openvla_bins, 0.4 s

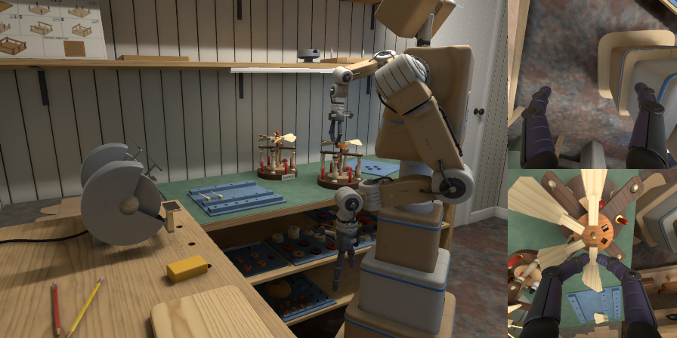R 386 -131 1618, -3 98 19, 26 19 -95, 6, tips 0 -11 146, 0 12 146. L 271 318 1020, 2 97 24, 55 -21 81, 126, tips 0 75 146, 0 -74 147. Base. Camera 1263, -1 -97 -24

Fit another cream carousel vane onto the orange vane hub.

128 128 128 128 128 128 46 128 115 130 128 142 131 128 128 128 128 128 128 255 128 128 128 128 128 128 128 128 128
